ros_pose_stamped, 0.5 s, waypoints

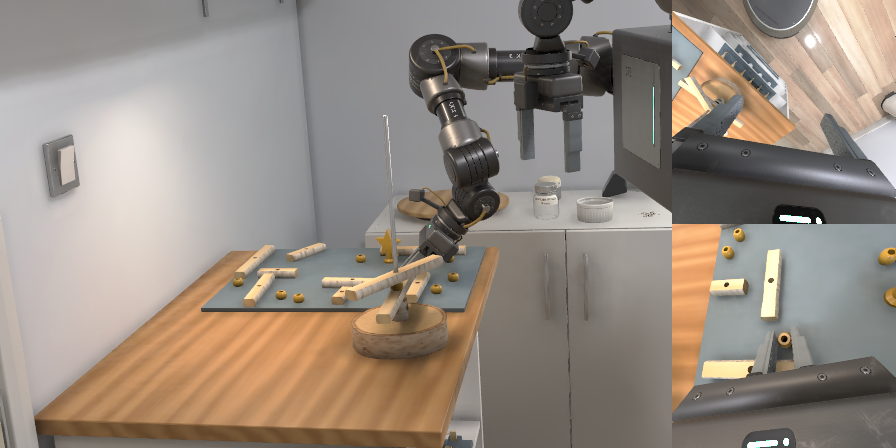R 542 -180 28, 71 -7 -71, -10 -100 0, 20. L 342 259 322, 0 0 -100, -34 94 0, 110. Base. Camera 639 1719 611, 1 -97 -24, -100 1 -8
right_pose: {position: {x: 0.5423, y: -0.1801, z: 0.0277}, orientation: {x: 0.922, y: -0.045, z: 0.383, w: 0.019}}
right_gripper: {position: 0.0203}
left_pose: {position: {x: 0.3418, y: 0.2591, z: 0.3216}, orientation: {x: -0.174, y: 0.985, z: -0.002, w: 0.001}}
left_gripper: {position: 0.1100}
base: {forward: 0.0000, left: 0.0000, turn_left: 0.000}

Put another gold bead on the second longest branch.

right_pose: {position: {x: 0.5482, y: -0.1071, z: 0.1975}, orientation: {x: 0.917, y: 0.107, z: 0.382, w: -0.043}}
right_gripper: {position: 0.0000}
left_pose: {position: {x: 0.3416, y: 0.2591, z: 0.3217}, orientation: {x: -0.174, y: 0.985, z: -0.002, w: 0.001}}
